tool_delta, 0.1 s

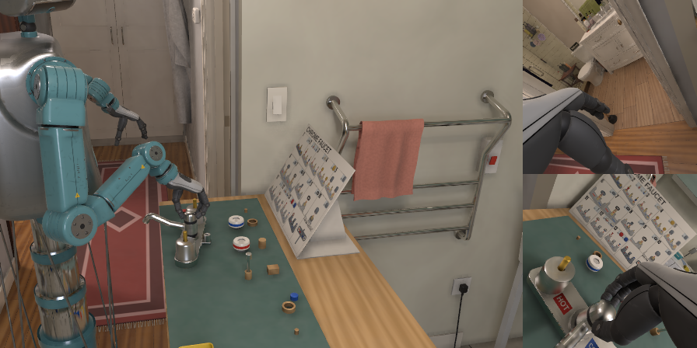R -191 675 1283, 0 100 0, 96 0 27, 29, tips 15 25 124, 24 68 125, 6 68 125. L -467 617 1753, 0 100 0, -71 0 -71, 96, tips 15 12 123, 21 -106 124, 4 -106 125. Base. Camera 780, 1 39 92, 100 -2 0

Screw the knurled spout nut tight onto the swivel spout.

R500500500500500518483t505532488i498485496m499486494 B500500500
